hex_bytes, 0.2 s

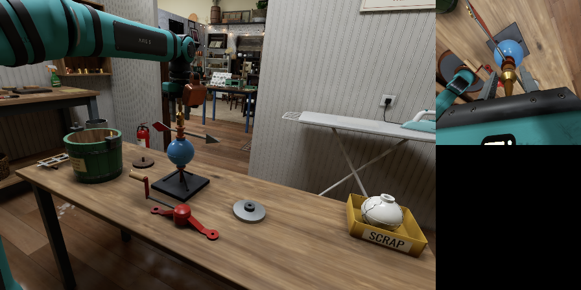R -125 186 735, 0 100 -1, 75 0 66, 46. Camera 471, 2 36 93, 100 -5 0

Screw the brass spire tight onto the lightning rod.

7FC8017F97E58132B694A
